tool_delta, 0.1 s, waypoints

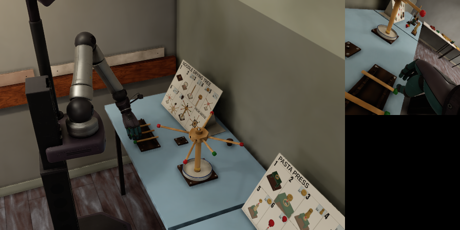R -193 1273 1730, 15 99 -1, 42 -7 -91, 19, tips 15 30 124, 21 64 125, 4 64 125, -13 64 122, -28 66 109. Base. Camera 2115, 0 55 83, 100 0 0

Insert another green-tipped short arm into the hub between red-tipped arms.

R497485517500500503501t500500500i500500500m500500500l500500500 B500500500
